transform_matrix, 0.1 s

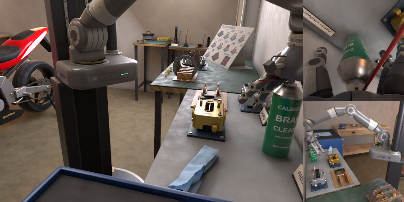R 715 243 110, 0 0 -100, -97 24 0, 152, tips 0 -91 176, 30 120 161, 0 90 178, -30 120 161. Base. Camera 951 -346 357, -75 55 -36, 59 81 1
matrix: -0.244 -0.970 0.000 0.715 -0.970 0.244 0.001 0.243 -0.001 0.000 -1.000 0.110; gripper: 0.152; thumb: 0.000 -0.091 0.176; index: 0.030 0.120 0.161; middle: 0.000 0.090 0.178; ring: -0.030 0.120 0.161
base: 0.000 0.000 0.000

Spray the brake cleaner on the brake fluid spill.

matrix: -0.244 -0.970 -0.001 0.711 -0.970 0.244 0.000 0.234 0.001 0.001 -1.000 0.116; gripper: 0.144; thumb: 0.000 -0.081 0.176; index: 0.030 0.124 0.157; middle: 0.000 0.079 0.178; ring: -0.030 0.124 0.157
